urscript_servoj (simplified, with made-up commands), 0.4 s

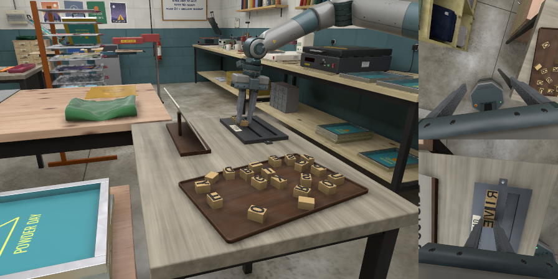R joints 53 112 -80 88 -75 59 -92, 269 -828 35, 11 -5 -99, -91 40 -12, 31. L joints 101 3 -82 85 -80 99 -97, 565 -98 219, 0 0 -100, 0 -100 0, 128. Torso joints 682. Base. Camera 1047 -86 361, -59 -72 -35, -77 64 -1
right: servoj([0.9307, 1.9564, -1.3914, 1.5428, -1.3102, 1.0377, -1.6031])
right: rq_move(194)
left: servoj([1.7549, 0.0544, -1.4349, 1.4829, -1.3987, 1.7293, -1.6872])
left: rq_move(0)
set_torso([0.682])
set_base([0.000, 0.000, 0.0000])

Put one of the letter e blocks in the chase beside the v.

right: servoj([0.8907, 1.8795, -1.3304, 1.4248, -1.3010, 1.1900, -1.6388])
right: rq_move(254)
left: servoj([1.7554, 0.0551, -1.4346, 1.4850, -1.3984, 1.7293, -1.6856])
set_base([0.000, 0.000, 0.0002])
